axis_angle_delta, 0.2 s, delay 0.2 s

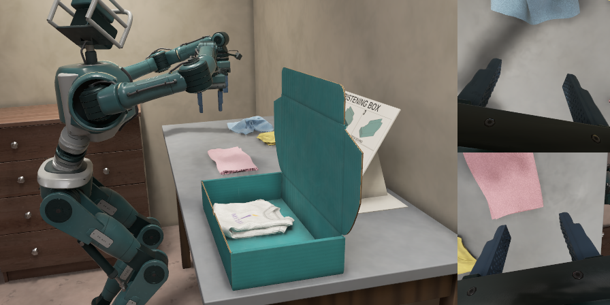R 426 -39 181, 0 0 -100, -100 0 0, 60. L 541 286 200, 0 1 -100, 5 -100 -1, 75. Base. Camera 152 -1611 497, 20 94 -29, 97 -22 -4

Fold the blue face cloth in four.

right position: 0.0 0.0 0.0
left position: 3.6 -2.1 -3.2; rotation: -0.02 -0.02 1.00 9.5; gripper: 3.4
base: 0.0 0.0 0.0
